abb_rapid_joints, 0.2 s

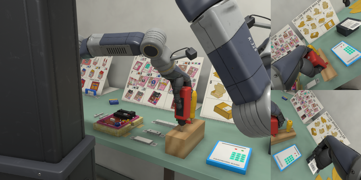R joints 100 36 -55 111 58 -95 -29, 357 -432 261, 0 0 -100, 99 17 0, 0, tips 21 44 81, 17 47 124, 6 44 75, -10 40 66, -22 39 60. L joints -13 54 -84 87 19 -77 79, 357 -206 174, -4 -12 -99, -91 40 -1, 35, tips 16 -22 124, 21 -72 126, 4 -72 126, -11 -60 119, -28 -84 110. Torso joints 706. Base. Camera -414 -250 428, 93 25 -27, 26 -97 -1
T_ROB_R: MoveAbsJ [100.2,36.1,-55.0,110.8,58.0,-95.4,-28.6], vmax, fine, tool0;
T_ROB_R: g_MoveTo 0.0;
T_ROB_R: Set_thumb [20.9,43.8,80.6];
T_ROB_R: Set_index [17.3,47.0,124.2];
T_ROB_R: Set_middle [6.0,43.6,74.6];
T_ROB_R: Set_ring [-9.9,40.4,65.9];
T_ROB_R: Set_little [-22.4,38.7,60.2];
T_ROB_L: MoveAbsJ [-13.3,54.3,-84.3,87.3,18.7,-77.0,79.3], vmax, fine, tool0;
T_ROB_L: g_MoveTo 35.5;
T_ROB_L: Set_thumb [16.3,-21.7,124.3];
T_ROB_L: Set_index [21.2,-72.2,125.9];
T_ROB_L: Set_middle [4.3,-72.0,125.6];
T_ROB_L: Set_ring [-11.4,-60.1,119.4];
T_ROB_L: Set_little [-27.8,-84.2,109.8];
Set_torso [705.5];
Set_base [0.0,0.0,0.0];

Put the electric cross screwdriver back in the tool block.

T_ROB_R: Set_thumb [20.8,44.0,80.7];
T_ROB_R: Set_index [16.7,48.6,125.3];
T_ROB_R: Set_middle [6.1,43.6,74.5];
T_ROB_R: Set_ring [-9.9,39.7,66.1];
T_ROB_R: Set_little [-22.9,38.7,61.0];
T_ROB_L: MoveAbsJ [-13.0,54.1,-84.4,87.4,18.6,-76.9,79.4], vmax, fine, tool0;
T_ROB_L: g_MoveTo 20.4;
T_ROB_L: Set_thumb [18.4,-63.7,107.2];
T_ROB_L: Set_index [20.0,-45.7,116.9];
T_ROB_L: Set_middle [4.1,-58.6,120.4];
T_ROB_L: Set_ring [-10.3,-58.1,118.9];
T_ROB_L: Set_little [-27.7,-84.4,109.8];
Set_base [0.0,0.1,0.0];
